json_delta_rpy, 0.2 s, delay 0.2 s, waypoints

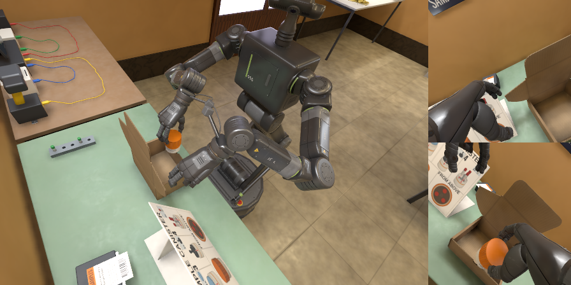R 494 -1 1008, 0 0 -100, 98 17 0, 55, tips 15 11 125, 24 82 125, 6 82 125, -10 43 56, -22 42 51. L 570 202 1072, 0 -25 -97, -100 0 0, 72, tips 15 -3 125, 23 -90 126, 6 -91 125, -10 -40 66, -22 -39 60. Base. Camera 785 488 1648, -48 -45 -76, -78 61 14

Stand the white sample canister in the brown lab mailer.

{"right": {"position": {"x": -0.6, "y": -0.8, "z": 0.6}, "rotation": {"roll": -0.3, "pitch": -0.2, "yaw": 0.1}, "grip": 0.42, "thumb": {"thumb_x": 2.9, "thumb_y": 37.2, "thumb_z": -9.1}, "index": {"index_x": -3.4, "index_y": -21.0, "index_z": -3.5}, "middle": {"middle_x": 0.4, "middle_y": -19.0, "middle_z": -5.0}, "ring": {"ring_x": 0.0, "ring_y": -0.1, "ring_z": 0.1}, "little": {"little_x": 1.1, "little_y": -1.6, "little_z": 1.4}}, "left": {"position": {"x": -0.6, "y": -0.9, "z": 0.6}, "rotation": {"roll": -0.1, "pitch": -0.1, "yaw": 0.0}, "grip": 0.76, "thumb": {"thumb_x": -0.1, "thumb_y": 0.8, "thumb_z": 0.1}, "index": {"index_x": 0.9, "index_y": -1.2, "index_z": -0.4}, "middle": {"middle_x": 0.0, "middle_y": -0.7, "middle_z": 0.1}, "ring": {"ring_x": 0.0, "ring_y": 0.1, "ring_z": -0.3}, "little": {"little_x": 0.2, "little_y": 0.1, "little_z": 0.0}}, "base": {"forward": 1.5, "left": 20.9, "turn_left": -1.2}}
